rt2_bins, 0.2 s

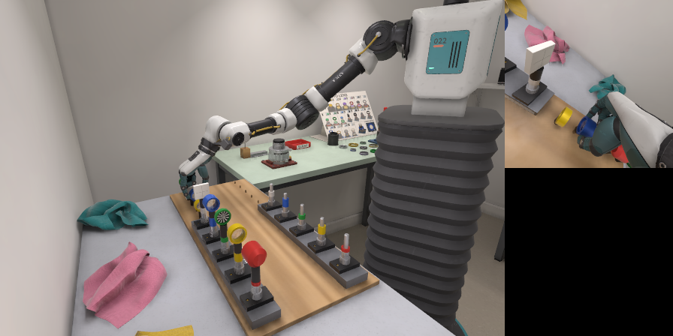R 473 -616 76, 0 0 -100, 86 -51 0, 20, tips 15 21 125, 16 69 125, 6 43 66, -10 40 58, -21 41 53. Base. Camera 1079 12 459, -78 -52 -34, -54 84 -4

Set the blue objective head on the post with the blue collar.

0 127 136 157 128 128 128 241 128 128 128 128 128 128 128 128 127 128 128 128 128 128 127 128 128 128
